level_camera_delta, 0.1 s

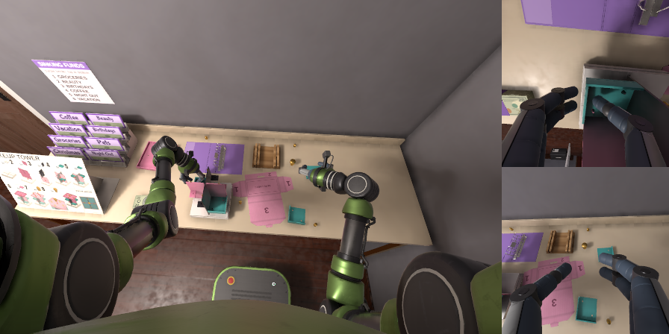R 233 704 405, -1 71 71, 100 -1 1, 39, tips 0 -29 146, 12 28 147, -12 28 147. L -266 913 450, -1 99 -13, 100 0 -7, 21, tips 0 19 145, 12 -19 147, -12 -19 147. Base. Camera 1006, 0 87 50, 100 0 0

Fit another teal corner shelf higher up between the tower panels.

R500500500500500500499t500500500i500500500m500500500 L492459517501500500501t500501501i500499500m500501500 B500500500
